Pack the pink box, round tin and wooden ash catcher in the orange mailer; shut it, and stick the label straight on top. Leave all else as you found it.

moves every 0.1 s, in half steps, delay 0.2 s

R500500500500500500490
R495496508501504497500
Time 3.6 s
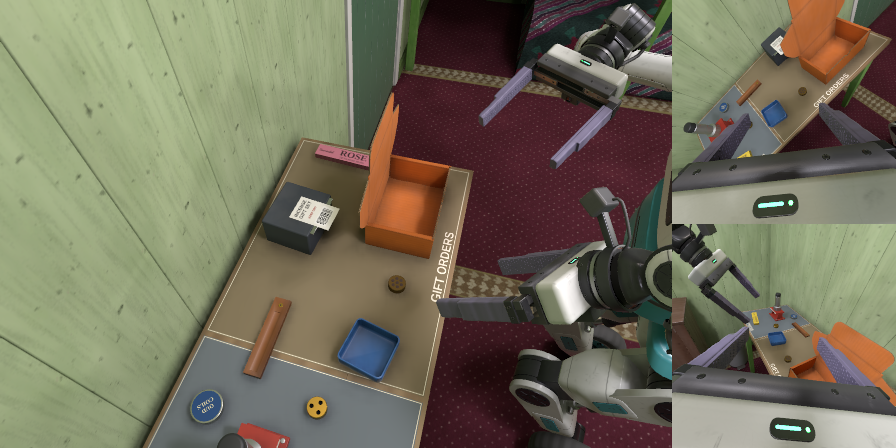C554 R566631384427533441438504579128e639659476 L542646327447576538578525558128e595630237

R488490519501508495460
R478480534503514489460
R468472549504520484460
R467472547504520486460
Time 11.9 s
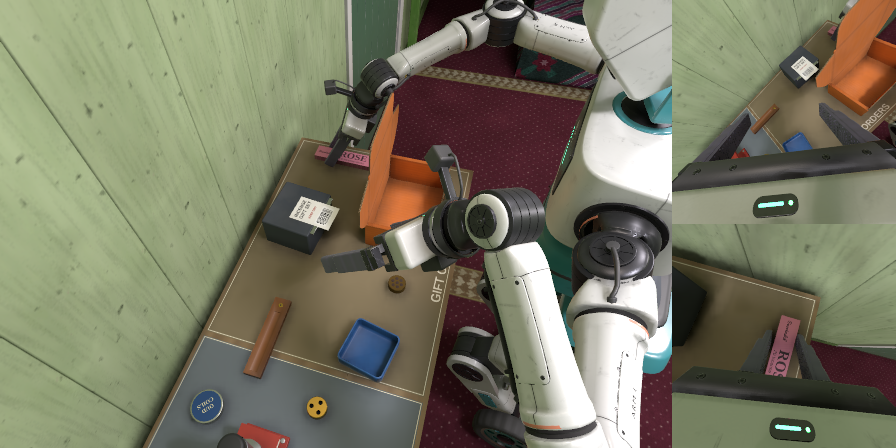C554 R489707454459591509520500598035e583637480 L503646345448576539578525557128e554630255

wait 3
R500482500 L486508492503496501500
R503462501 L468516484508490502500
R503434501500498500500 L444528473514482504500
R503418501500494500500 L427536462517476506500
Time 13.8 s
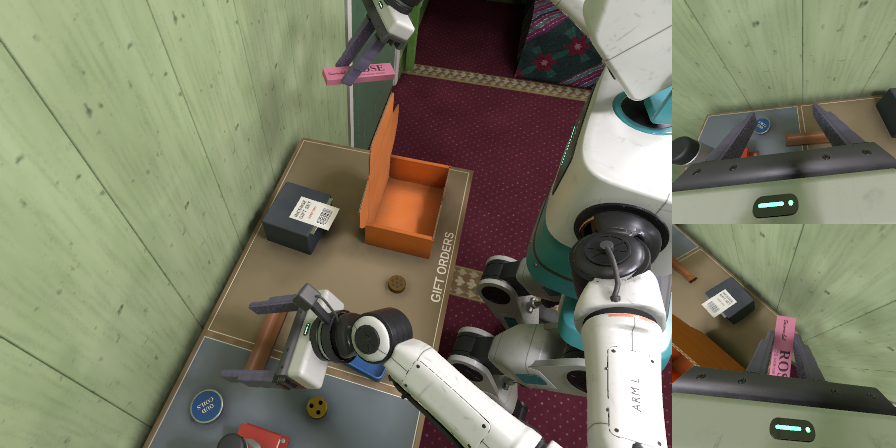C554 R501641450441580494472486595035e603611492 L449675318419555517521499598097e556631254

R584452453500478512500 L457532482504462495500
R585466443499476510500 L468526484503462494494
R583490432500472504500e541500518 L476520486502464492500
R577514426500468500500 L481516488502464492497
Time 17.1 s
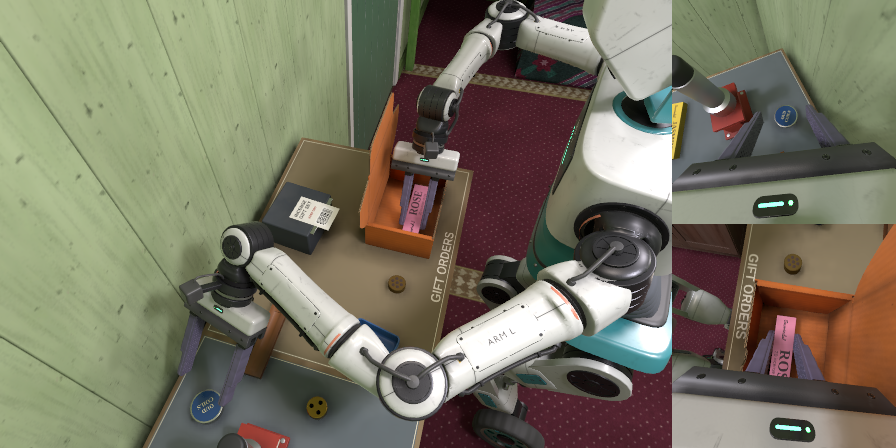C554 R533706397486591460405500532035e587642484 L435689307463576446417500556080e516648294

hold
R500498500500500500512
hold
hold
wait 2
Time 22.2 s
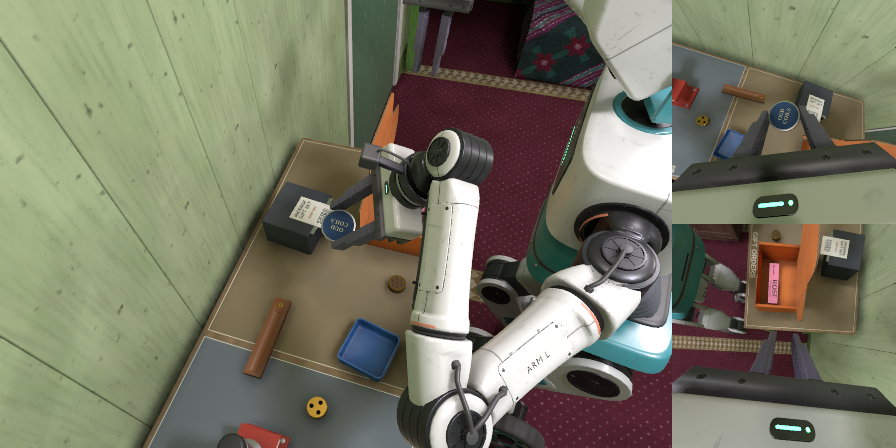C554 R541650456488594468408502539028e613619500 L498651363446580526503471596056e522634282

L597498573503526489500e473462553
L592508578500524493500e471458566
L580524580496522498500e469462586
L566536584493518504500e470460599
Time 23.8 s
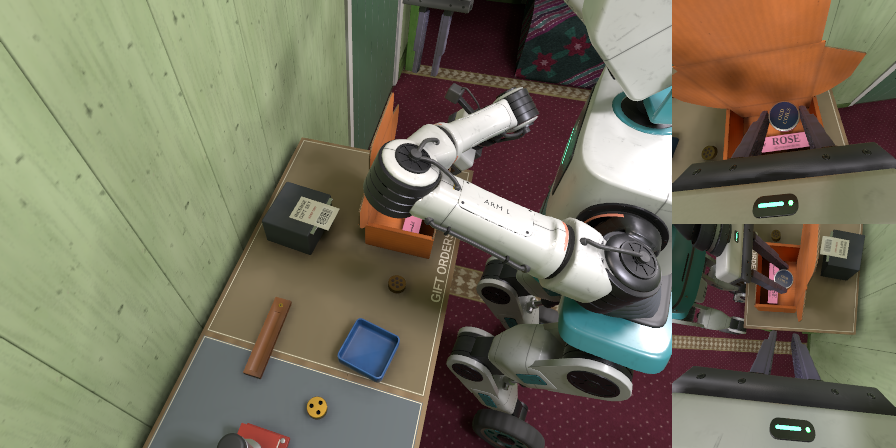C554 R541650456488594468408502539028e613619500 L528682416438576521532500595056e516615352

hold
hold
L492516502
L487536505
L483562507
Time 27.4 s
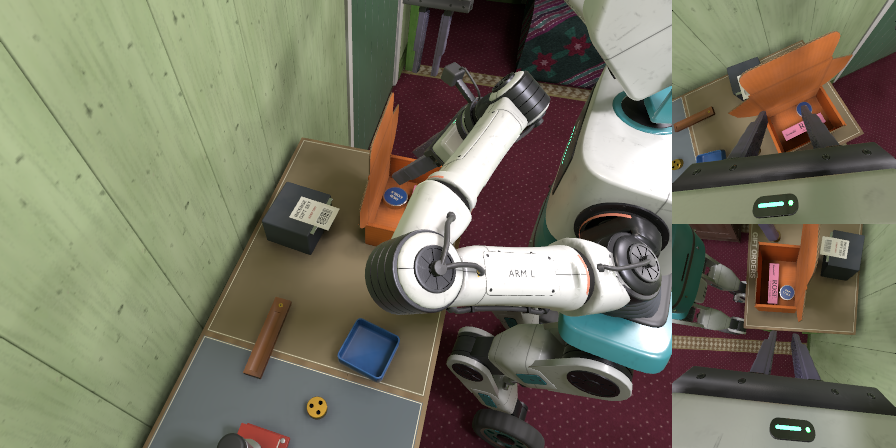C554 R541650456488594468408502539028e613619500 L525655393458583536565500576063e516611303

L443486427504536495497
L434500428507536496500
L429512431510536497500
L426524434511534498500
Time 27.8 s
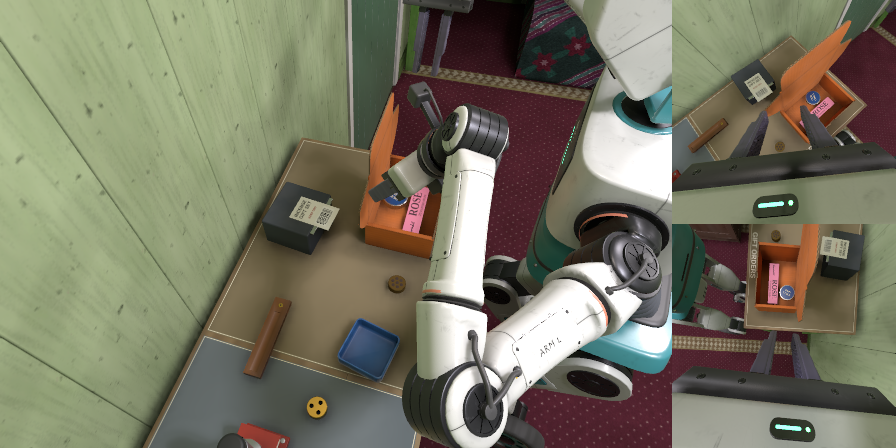C554 R541650456488594468408502539028e613619500 L513652377474584548583494555060e527626276

L424532438510534501500
L424540443510532501500
L424544445508532502496
L425548447508532505500
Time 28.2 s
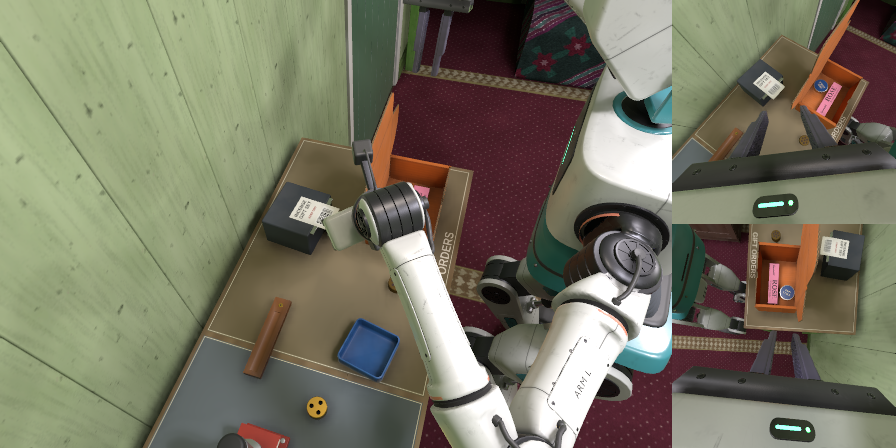C554 R541650456488594468408501539028e613619500 L497658363490579560594488532060e539634263

L425552447506532506500
L427556448501534506500
L427556448498536508500
Re500502500 L426558449494536510500e451498543
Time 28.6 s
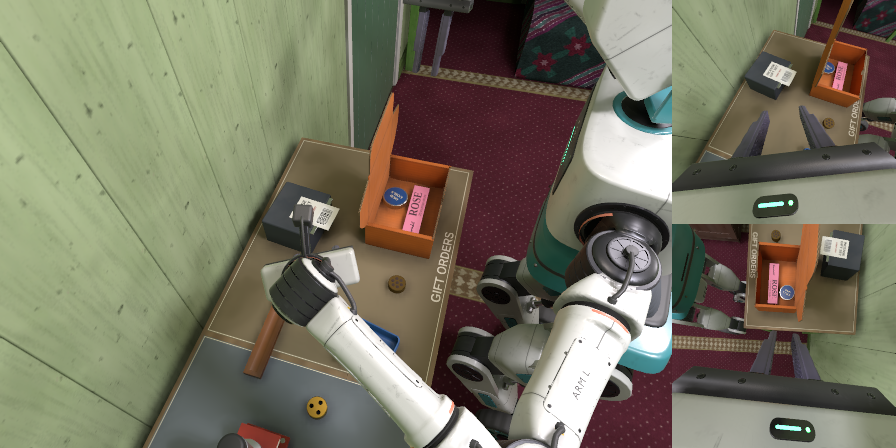C554 R541650456488594468408501539028e613619500 L480669351503576565599490507056e537636265

L427560450493534511500
L430558453491534512500
L437560456491532512500
L451546468492524510500
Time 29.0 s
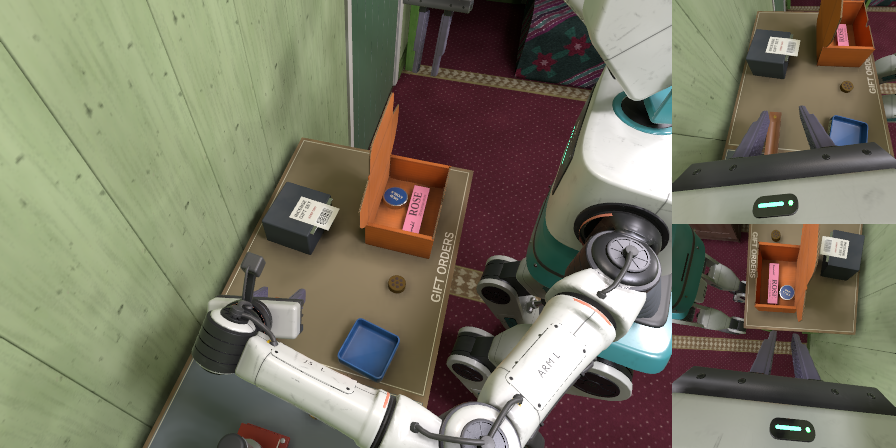C554 R541650456488594468408501539028e613619500 L465682340515579560598496481056e526636276

L470530481494516506500
L486512492
L495504499
hold
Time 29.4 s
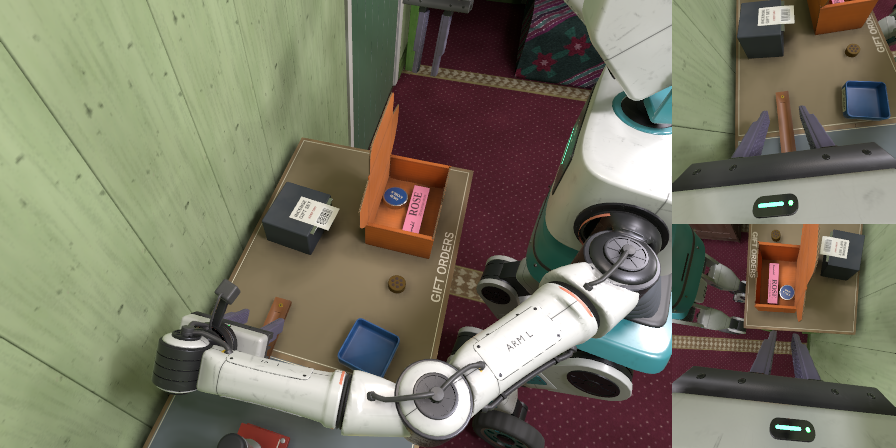C554 R541650456488594468408501539028e613619500 L458689335519581555595499469056e519638286

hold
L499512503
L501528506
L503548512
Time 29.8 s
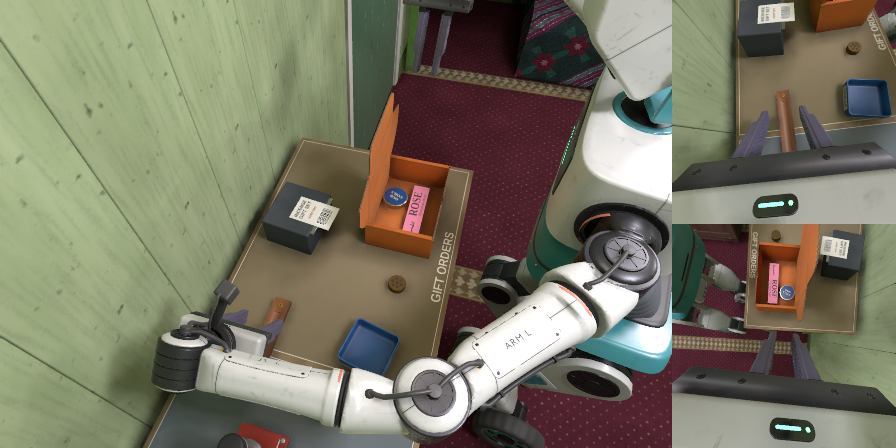C554 R541650456488594468408502539028e613619500 L457690336518582555595500469056e519638286

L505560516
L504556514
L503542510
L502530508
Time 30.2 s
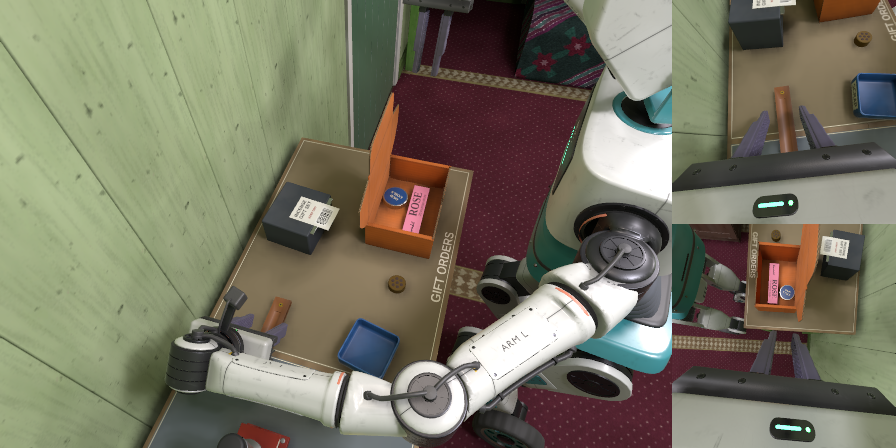C554 R541650456488594468408502539028e613619500 L458701338519582555595499469056e519642286

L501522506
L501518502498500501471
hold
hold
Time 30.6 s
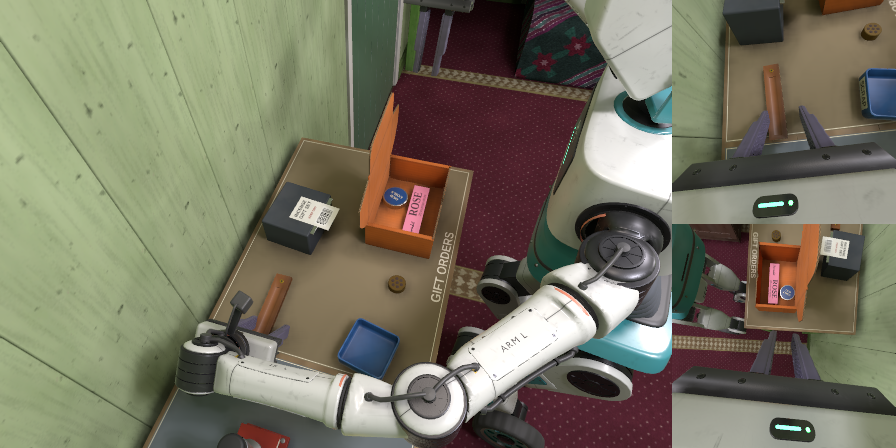C554 R541650456488594468408501539028e613619500 L458704339517582555595502469055e520643285

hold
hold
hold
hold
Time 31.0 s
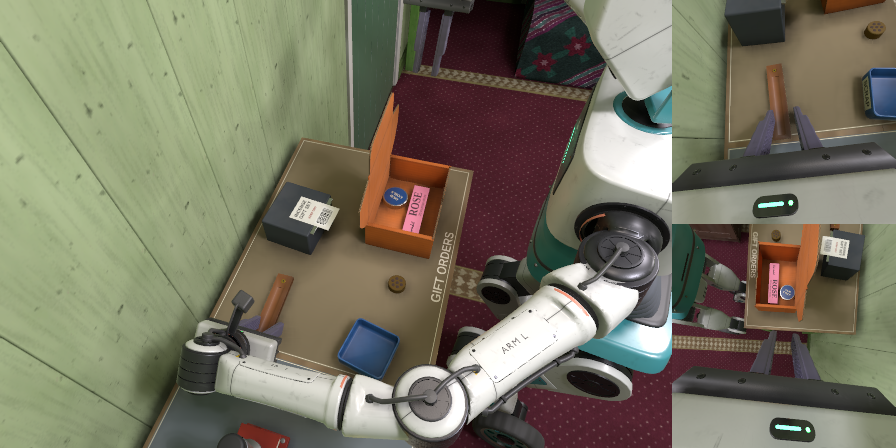C554 R541650456488594468408502539028e613619500 L458704340516581556595503469027e520643285

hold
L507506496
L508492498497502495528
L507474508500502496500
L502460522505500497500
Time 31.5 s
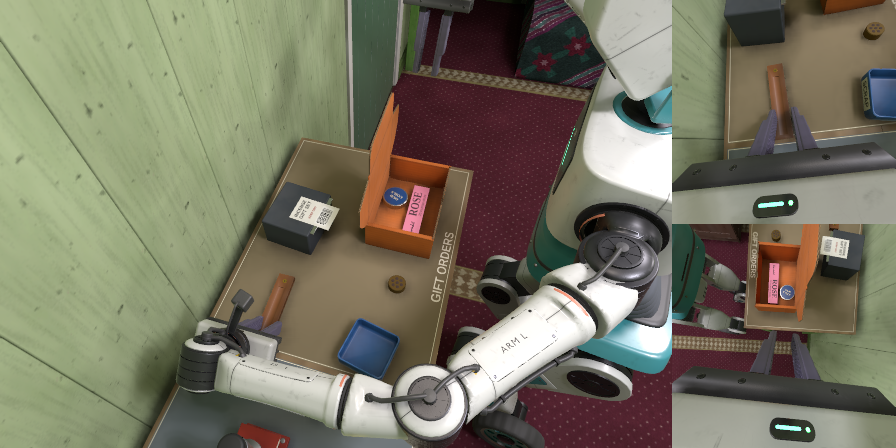C554 R541650456488594468408502539028e613619500 L459704340517582555595501469026e520643285

L501462534511498496500
L502474538517498493500
L500484532515498494500
L499490522510498497500
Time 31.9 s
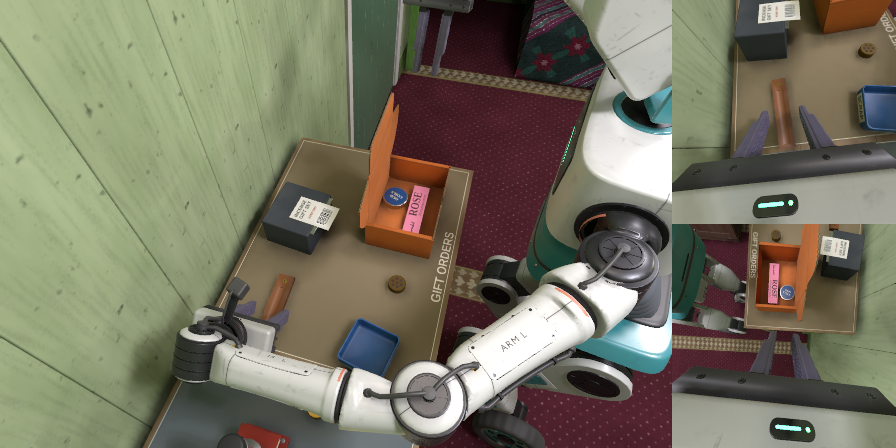C554 R541650456488594468408502539028e613619500 L459697346520577561595500469055e519642287

L502494511506498499500
hold
L500500500
hold
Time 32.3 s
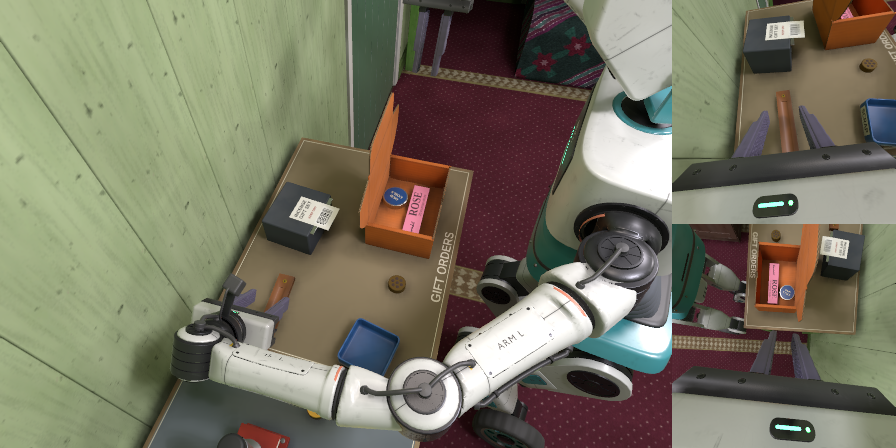C554 R541650456488594468408502539028e613619500 L459695349520573565596500471055e519643287

L500502500
L502514503
L502528508
L503540512
L503544512
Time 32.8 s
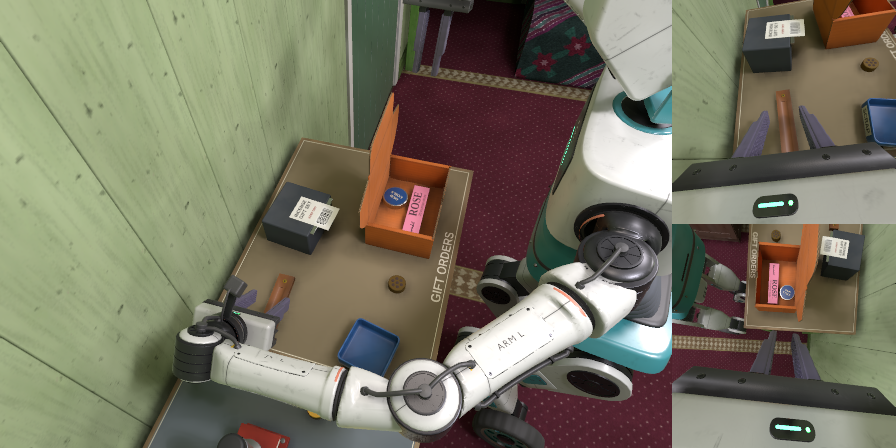C554 R541650456488594468408502539028e613619500 L459698350520573565596500471055e518644288

L503536510
L502524508
L502512503
hold
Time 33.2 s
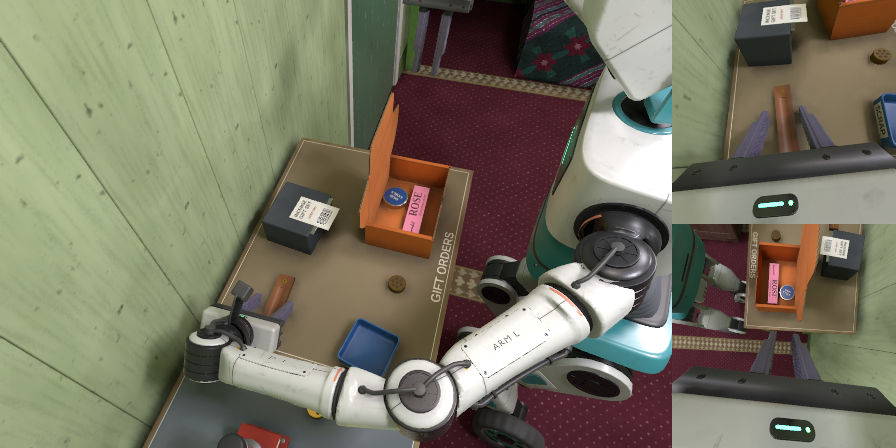C554 R541650456488594468408502539028e613619500 L460706352520573565596500471055e518647289

hold
L500500500500500500471
hold
hold
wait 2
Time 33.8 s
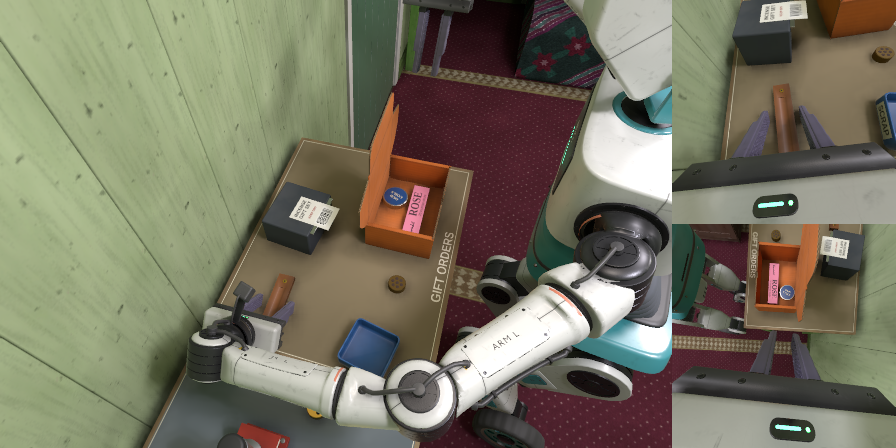C554 R541650456488594468408502539028e613619500 L460706352520573565596500471055e518647288

hold
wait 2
L499482498e499486498
L500464496
L504448491
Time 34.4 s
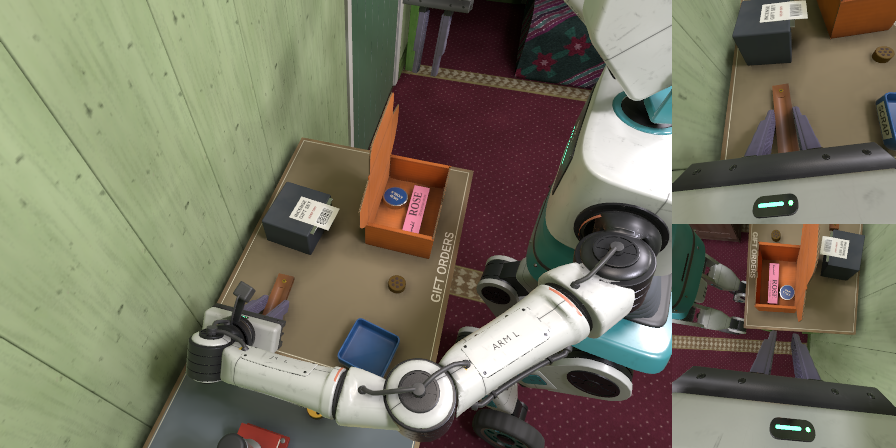C554 R541650456488594468408502539028e613619500 L460706352520573565596500471033e518646288

L514440489
L545440485
L577450485500502500500
L596460485
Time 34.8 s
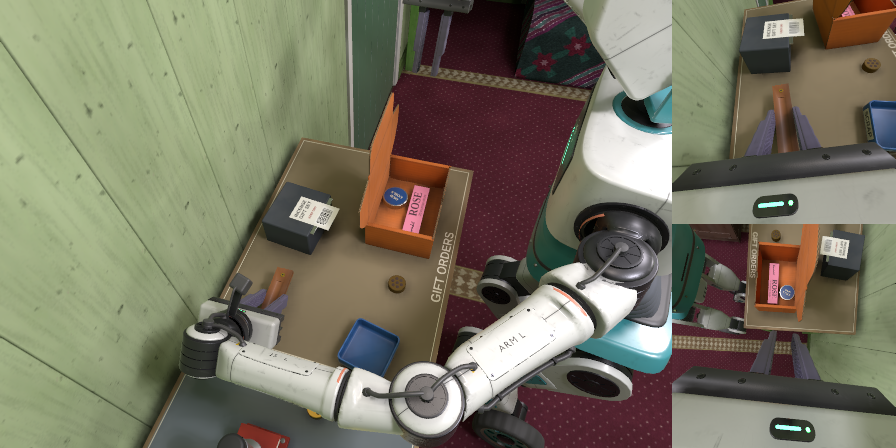C554 R541650456488594468408502539028e613619500 L462694351520573565596500471033e522641282

L602466488
L606472495
L607474504
L606476514
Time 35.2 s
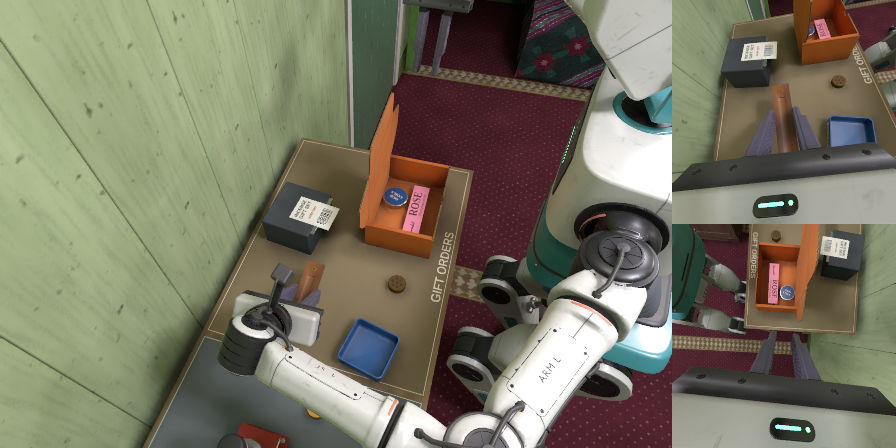C554 R541650456488594468408502539028e613619500 L483686348519574565596501470033e537638265

L603478525501504497500
L598478540
L590476554
L583478565502500499500
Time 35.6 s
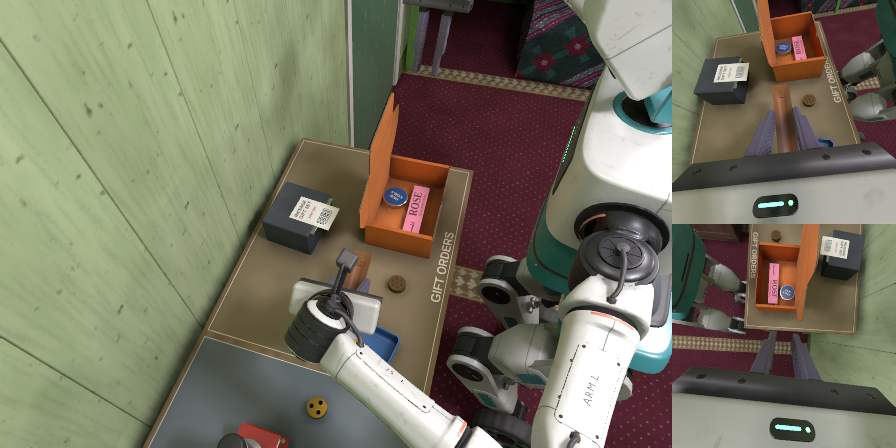C554 R541650456488594468408502539028e613619500 L505681352520574565595500469033e548636258

L574480575
L565480582
L557482589502500499500
L552486592
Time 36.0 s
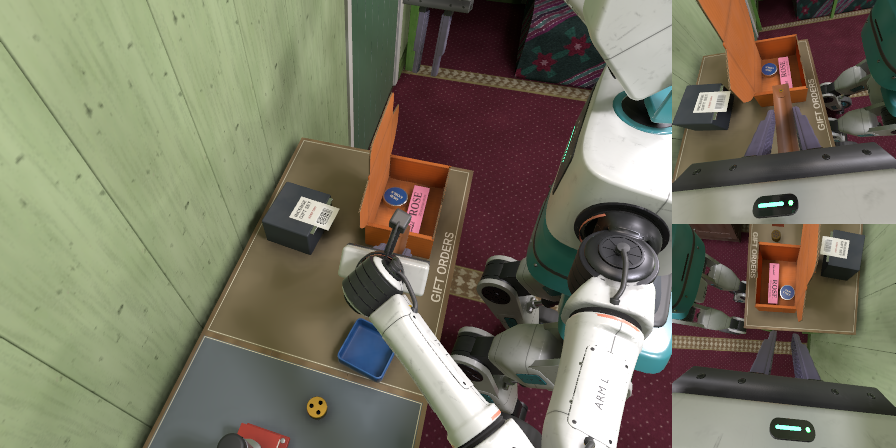C554 R541650456488594468408502539028e613619500 L522676367520573565595500469033e545636260

Re500500500 L547490595e430500558
L544494597e425494570
L539504598
L532522593
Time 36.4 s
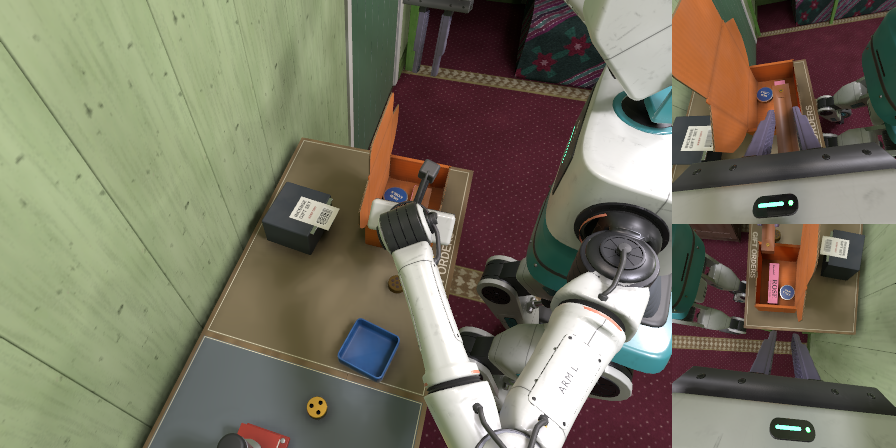C554 R541650456488594468408502539028e613619500 L533674387521573565595500469033e529636272

L523534582
L509536558500502500500
L499530533
L496518514
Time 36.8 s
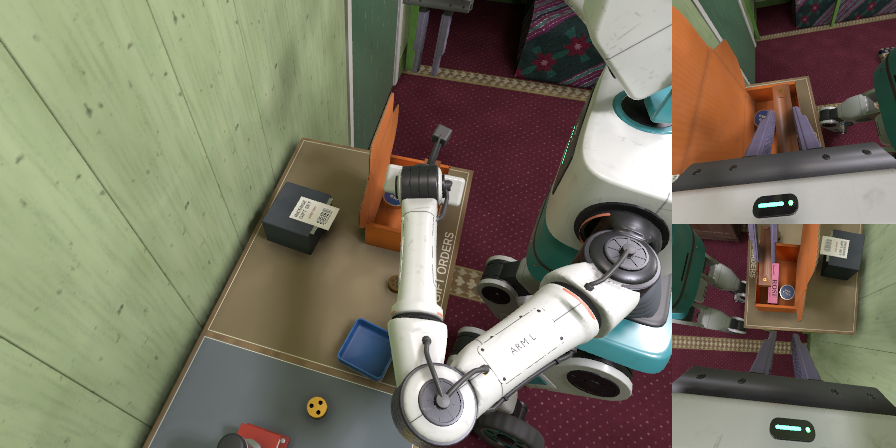C554 R541650456488594468408502539028e613619500 L540678406521573565595500469033e517638289

hold
hold
hold
L493514500
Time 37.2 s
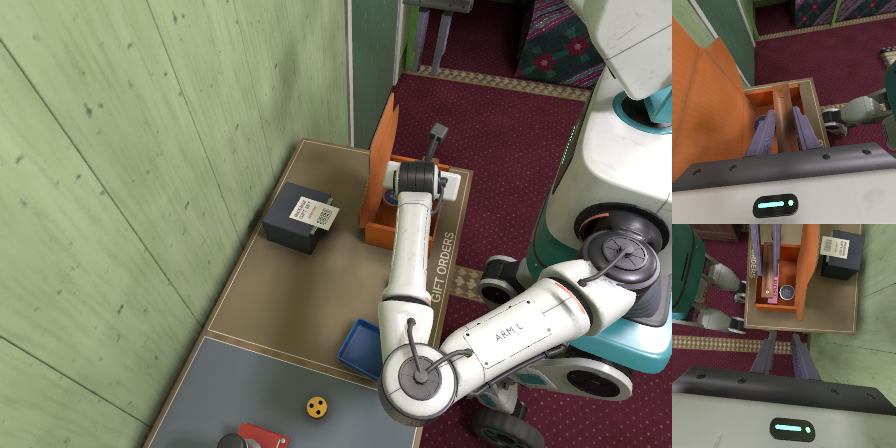C554 R541650456488594468408502539028e613619500 L539682409521573565595500468033e516639291

L488532503
L486554504
L489568502e502520499
L493564500
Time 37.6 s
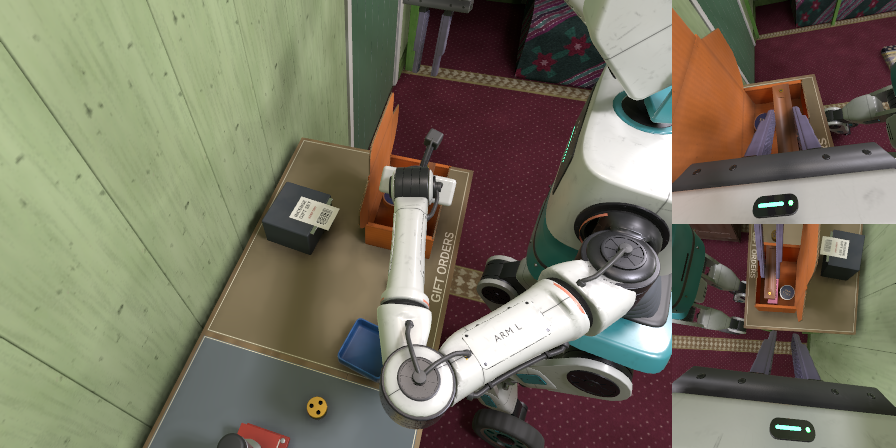C554 R541650456488594468408502539028e613619500 L537688409522573565595500468033e517642291

L497550499
L500536500500500500500
L500526500
hold
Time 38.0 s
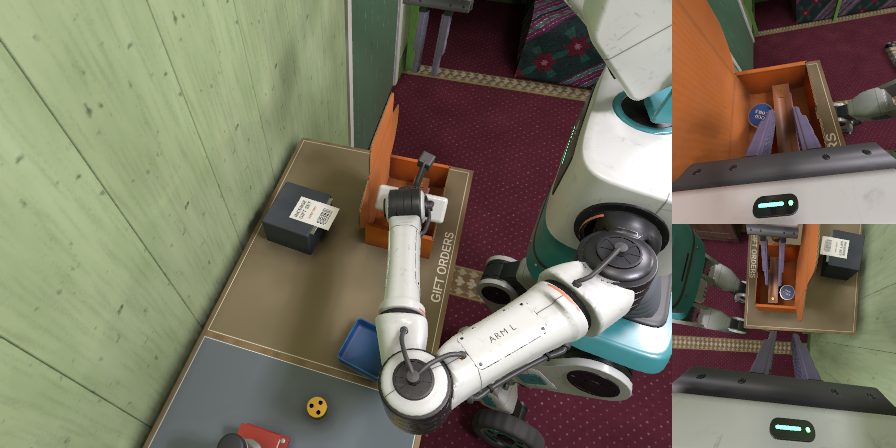C554 R541650456488594468408502539028e613619500 L537700409522573565595500468033e517646291

hold
L500500500
hold
L500500500500500500512
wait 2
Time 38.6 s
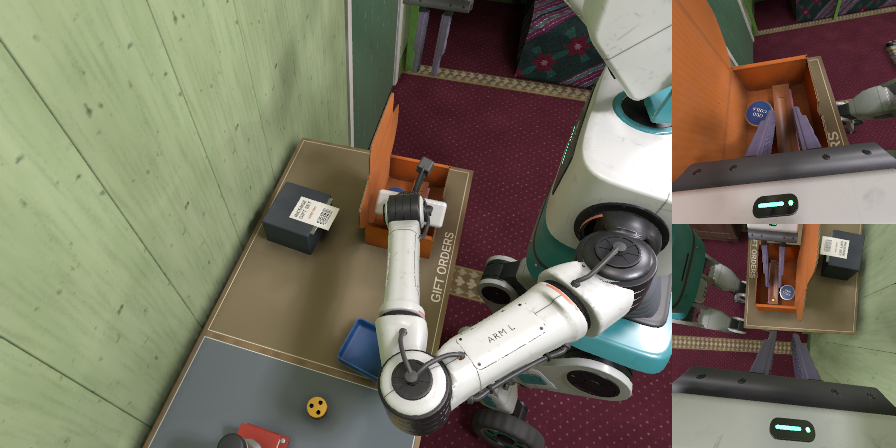C554 R541650456488594468408502539028e613619500 L536701409522573565595500468033e517647291

hold
hold
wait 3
L500486496
L498466492
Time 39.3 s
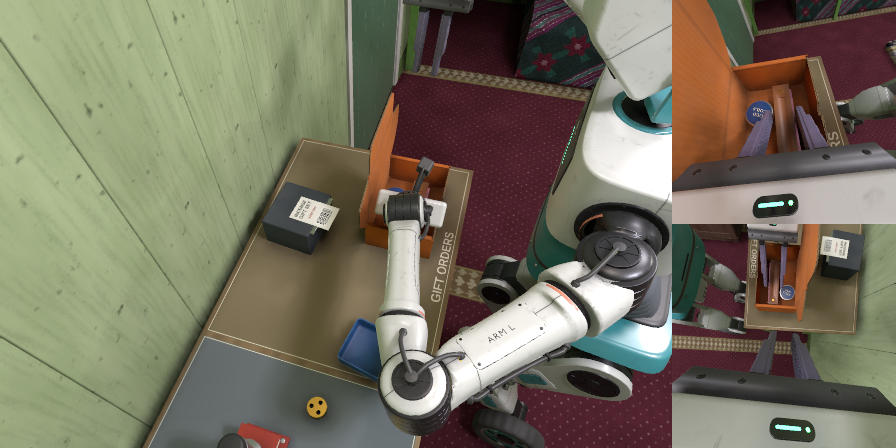C554 R541650456488594468408502539028e613619500 L536701409522573565595500468045e517646291

L495440484
L492418479
L492408475
L493404476500500500497
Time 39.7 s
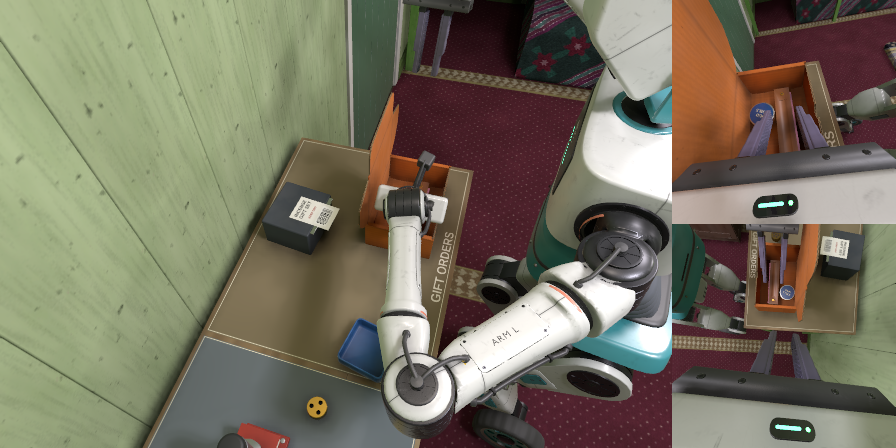C554 R541650456488594468408502539028e613619500 L536692407521573565595500468045e519642287

Re500500500 L491408477501498502497e510464482
L489416481503496505500e511468484
L488432488505496509488e510474489
L488452495505494509486
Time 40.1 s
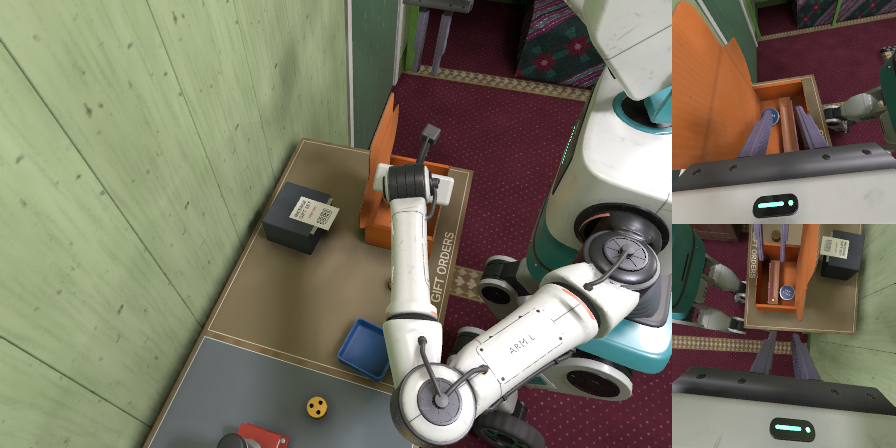C554 R541650456488594468408502539028e613619500 L534671401519573566595502470042e521635283

L488464500502498508500
L490472503500502507500
L494486506
L497496502
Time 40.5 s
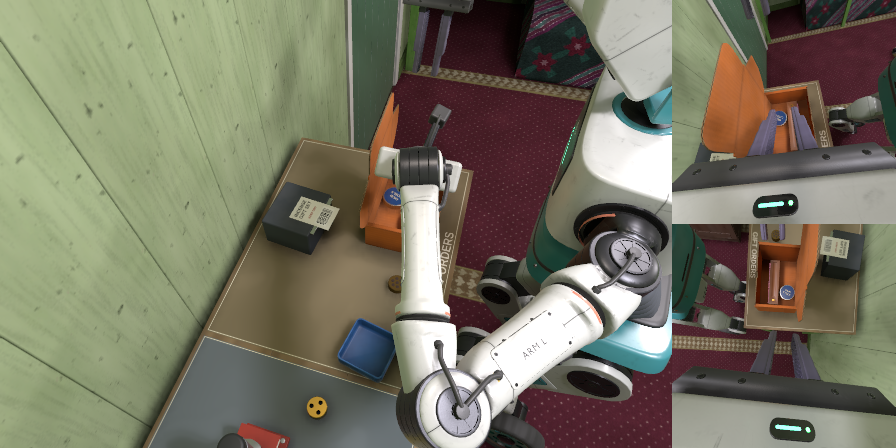C554 R541650456488594468408502539028e613619500 L531661400513573568596509472028e521632283

hold
hold
B499500501
B491500510
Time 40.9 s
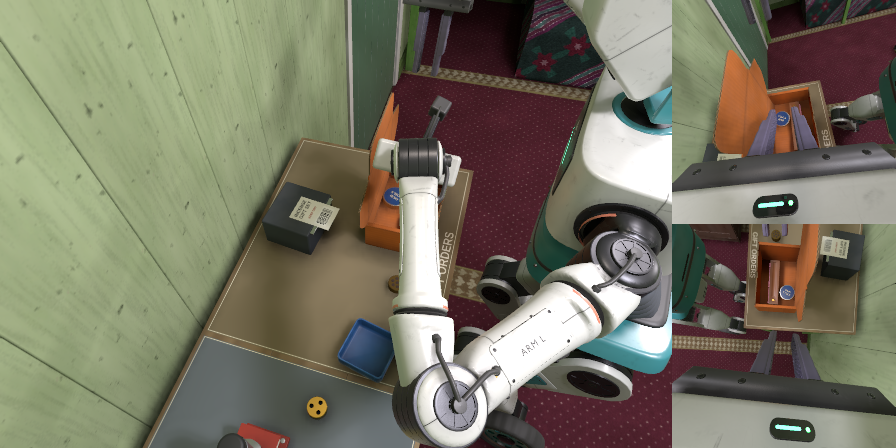C554 R541650456488594468408502539028e613619500 L531660401513573567595510471028e521631283

B478499527
R502498496 B464499545
R501496495 L504498495501500502500 B455498556
B451498559
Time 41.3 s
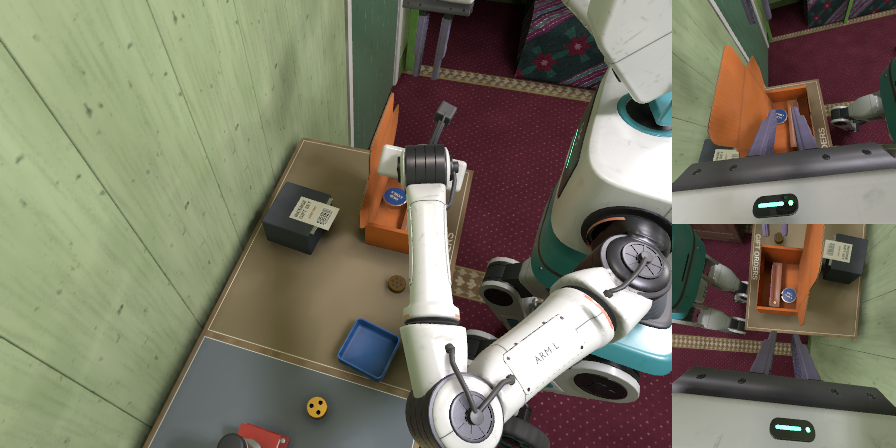C554 R542650446491594467405502532028e611619495 L536660390508573568597509478028e536631272

B454497556
B464498545
B478499528
L495502503 B492500511
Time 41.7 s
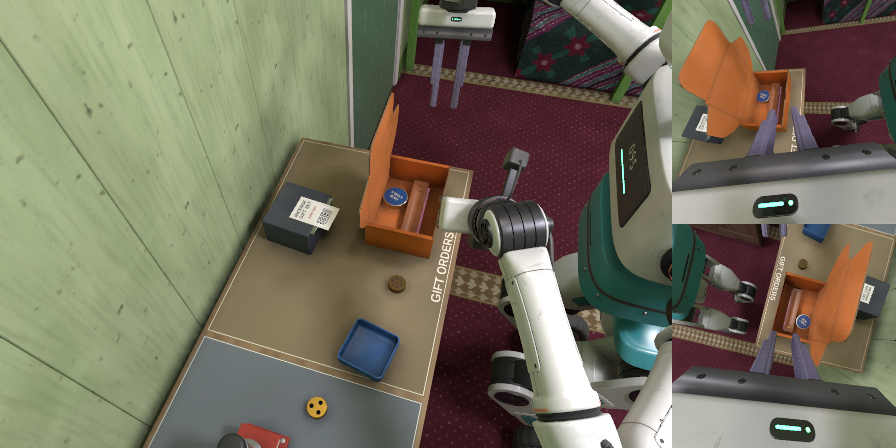C554 R550649422496594467401501516028e608619483 L553660367496573569599510495028e571631250

R498504504
hold
R501500502
hold
